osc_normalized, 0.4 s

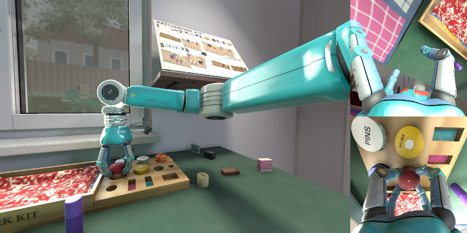R 520 -115 824, 0 -2 -100, -51 86 -1, 39, tips 0 -25 122, 26 0 122, 0 27 122, -26 0 123. L 441 251 968, 0 1 -100, 88 -47 0, 67, tips 0 40 124, 96 0 109, 0 -40 123, -96 0 109. Base. Head -36 2. Camera 152 -53 987, 81 -59 -4, -59 -81 0

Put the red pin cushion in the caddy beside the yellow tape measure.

[-0.001, 0.001, -0.030, 0.000, 0.000, 0.000, 0.62, 0.000, 0.000, 0.000, 0.000, 0.000, 0.000, 0.000, 0.000, 0.000, 0.000, 0.000, 0.000, 0.000, 0.000, 0.000, 0.000, 0.000, 0.000, -0.05, 0.000, 0.000, 0.000, 0.000, 0.000, 0.000, 0.000, 0.000, 0.000, 0.000, 0.000, 0.000, 0.000, 0.000, 0.000, 0.000, 0.000]
